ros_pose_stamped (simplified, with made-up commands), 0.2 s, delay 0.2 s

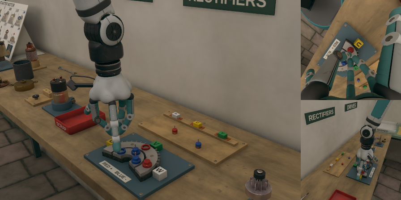R 458 41 900, 0 0 -100, 99 -17 0, 6, tips 0 -10 147, 112 -37 130, 7 9 147, -7 8 147, -112 -37 129. Camera 98 -645 1309, 52 76 -40, 81 -59 -5
pose: {position: {x: 0.4580, y: 0.0411, z: 0.9004}, orientation: {x: 0.765, y: 0.644, z: 0.000, w: 0.002}}
gripper: {position: 0.0055}
thumb: {thumb_x: 0.0000, thumb_y: -0.0101, thumb_z: 0.1467}
index: {index_x: 0.1124, index_y: -0.0368, index_z: 0.1295}
middle: {middle_x: 0.0070, middle_y: 0.0087, middle_z: 0.1468}
ring: {ring_x: -0.0072, ring_y: 0.0084, ring_z: 0.1467}
little: {little_x: -0.1123, little_y: -0.0367, little_z: 0.1293}

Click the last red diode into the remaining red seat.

pose: {position: {x: 0.4677, y: 0.0396, z: 0.9013}, orientation: {x: 0.770, y: 0.637, z: -0.001, w: 0.002}}
gripper: {position: 0.0156}
thumb: {thumb_x: 0.0000, thumb_y: -0.0170, thumb_z: 0.1468}
index: {index_x: 0.1125, index_y: -0.0364, index_z: 0.1299}
middle: {middle_x: 0.0101, middle_y: 0.0137, middle_z: 0.1468}
ring: {ring_x: -0.0102, ring_y: 0.0143, ring_z: 0.1469}
little: {little_x: -0.1118, little_y: -0.0367, little_z: 0.1296}
